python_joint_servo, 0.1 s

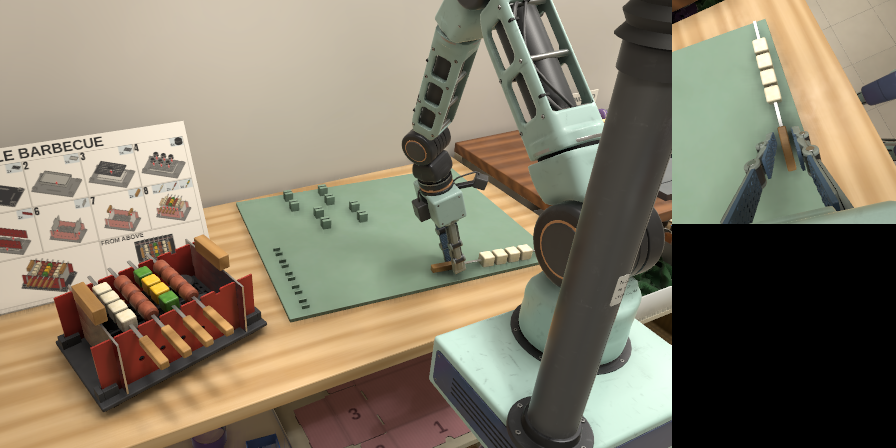R joints -1 39 -7 119 -31 28 -58, 428 -120 879, -5 -30 -95, -99 15 1, 28. Torso joints 420. Base. Camera -366 534 1575, 76 -37 -53, -43 -90 1
arm.servo_j([-0.018, 0.672, -0.119, 2.082, -0.533, 0.481, -1.016])
arm.gripper.move(0.028)
torso.move(0.420)
base.move(0.000, 0.000, 0.000)

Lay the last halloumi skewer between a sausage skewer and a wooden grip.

arm.servo_j([-0.019, 0.674, -0.121, 2.084, -0.538, 0.476, -1.018])
arm.gripper.move(0.000)
